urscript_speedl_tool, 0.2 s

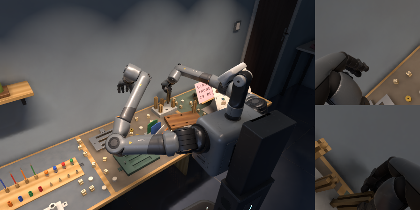R 101 875 1437, 27 94 22, -64 0 77, 16, tips 17 29 123, 25 62 124, 6 60 124, -13 40 62. L -149 678 1071, 0 100 0, 48 0 -88, 96, tips 17 13 122, 29 -106 123, 6 -107 125, -18 -107 121. Base. Camera 1012, 1 57 82, 100 -2 0

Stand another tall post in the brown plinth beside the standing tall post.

speedl(in_tool([-0.039, -0.015, -0.119, 0.00, 0.00, 0.00]), a=5) # right
rq_move(252) # right
set_thumb([0.000, 0.000, 0.000]) # right
set_index([0.000, 0.000, 0.000]) # right
set_middle([0.000, 0.000, 0.000]) # right
set_ring([0.000, 0.000, -0.008]) # right
speedl(in_tool([0.000, 0.000, 0.000, 0.00, 0.00, 0.00]), a=5) # left
rq_move(0) # left
set_thumb([0.000, 0.000, 0.000]) # left
set_index([0.000, 0.000, 0.000]) # left
set_middle([0.000, 0.000, 0.000]) # left
set_ring([0.000, 0.000, 0.000]) # left
set_base([0.000, 0.000, 0.00])
